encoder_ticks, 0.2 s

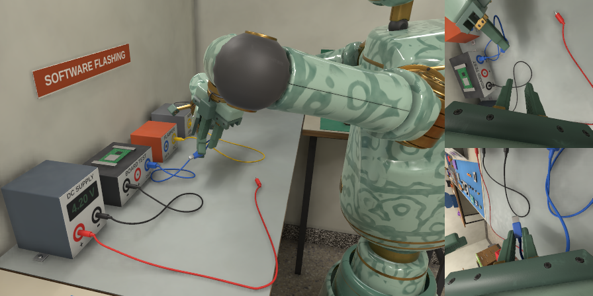R joints 83 23 -79 77 -86 76 -6, 529 19 98, -20 72 -67, 37 -58 -73, 14. L joints 122 41 -105 122 -116 81 -60, 476 120 184, 31 -16 -94, -82 45 -35, 25. Torso joints 270. Base. Camera 244 851 511, 24 -88 -42, -97 -26 0
2990,2315,1154,2925,1070,2907,1978,14,3439,2520,855,3439,725,2974,1364,25,270,0,0,2048

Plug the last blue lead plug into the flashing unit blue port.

3027,2345,1116,2974,992,2873,2090,0,3439,2520,855,3439,725,2974,1364,25,270,0,0,2048
